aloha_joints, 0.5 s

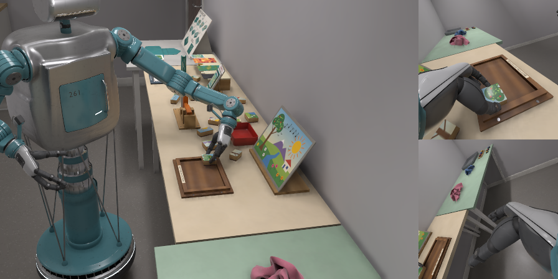R joints -21 25 28 142 55 -63 80, 385 -275 156, 44 82 -37, 71 -56 -41, 96, tips 15 -12 123, 21 106 124, 4 106 125. L joints 53 32 -32 52 90 -75 -34, 561 245 39, -33 -40 -86, -77 63 0, 29, tips 15 -16 124, 15 -75 125, 6 -45 63. Torso joints 298. Base. Camera 1398 -843 842, -54 70 -47, 78 63 3
[0.932, 0.560, -0.560, 0.909, 1.574, -1.315, -0.599, 0.31, 0.015, -0.016, 0.124, 0.015, -0.075, 0.125, 0.006, -0.045, 0.063, -0.373, 0.428, 0.486, 2.473, 0.964, -1.095, 1.389, 1.00, 0.015, -0.012, 0.123, 0.021, 0.106, 0.124, 0.004, 0.106, 0.125, 0.298, 0.000, 0.000, 0.000]

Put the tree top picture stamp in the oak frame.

[0.932, 0.556, -0.559, 0.890, 1.574, -1.313, -0.615, 0.32, 0.016, -0.015, 0.124, 0.015, -0.076, 0.125, 0.006, -0.045, 0.063, -0.372, 0.428, 0.485, 2.473, 0.963, -1.095, 1.389, 1.00, 0.015, -0.012, 0.123, 0.021, 0.106, 0.124, 0.004, 0.106, 0.125, 0.298, 0.000, 0.000, 0.000]
